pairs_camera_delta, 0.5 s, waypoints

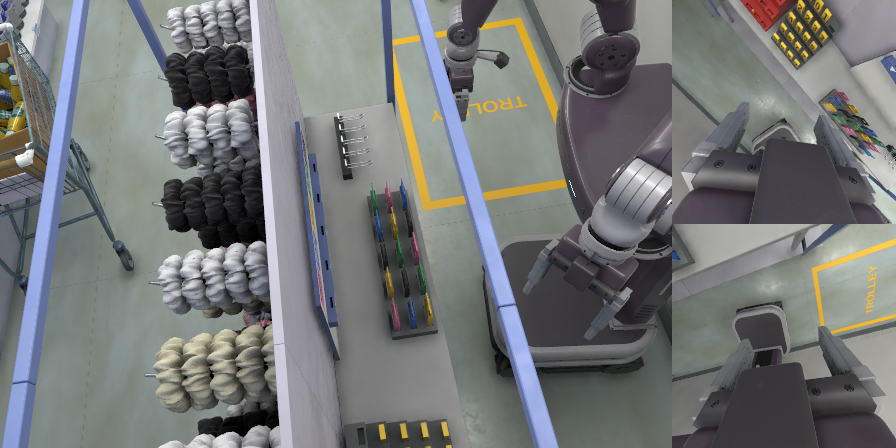R 285 -292 1412, 12 50 86, 0 -86 51, 94. L 333 121 882, -17 72 68, -71 -57 42, 94. Base. Camera 1246, -12 -50 -86

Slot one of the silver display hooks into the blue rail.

R: position x=-1 y=+2 z=-1 | L: position x=-1 y=+3 z=+0 | base forward=+23 left=+76 turn_left=+5.2
